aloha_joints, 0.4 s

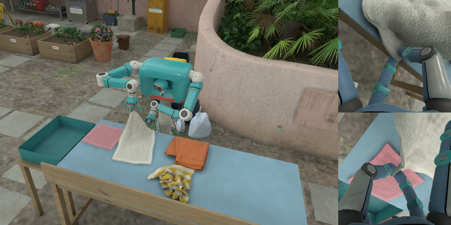R joints 76 49 -61 116 86 -97 82, 411 -158 1003, 7 0 -100, 100 -2 7, 1, tips 0 -7 122, 83 0 119, 0 8 122, -85 0 118. L joints 42 2 -89 100 -13 -103 -84, 341 -52 803, 78 -2 -62, 62 -1 78, 1, tips 0 15 122, 91 0 112, 0 0 125, -92 0 112. Torso joints 460. Base. Camera 1985 535 2095, -82 -21 -54, -28 96 5
[0.732, 0.037, -1.545, 1.752, -0.219, -1.795, -1.459, 0.01, 0.000, 0.015, 0.122, 0.091, 0.000, 0.112, 0.000, 0.000, 0.125, -0.092, 0.000, 0.112, 1.335, 0.851, -1.071, 2.016, 1.498, -1.687, 1.429, 0.01, 0.000, -0.007, 0.122, 0.083, 0.000, 0.119, 0.000, 0.008, 0.122, -0.085, 0.000, 0.118, 0.460, 0.000, 0.000, 0.000]

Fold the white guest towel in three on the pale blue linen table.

[0.735, 0.036, -1.542, 1.760, -0.218, -1.804, -1.462, 0.00, 0.000, 0.013, 0.121, 0.091, 0.000, 0.112, 0.000, 0.009, 0.120, -0.090, 0.000, 0.113, 1.335, 0.851, -1.071, 2.016, 1.498, -1.688, 1.429, 0.00, 0.000, 0.004, 0.115, 0.084, 0.000, 0.117, 0.000, -0.009, 0.112, -0.085, 0.000, 0.118, 0.460, 0.000, 0.000, 0.000]
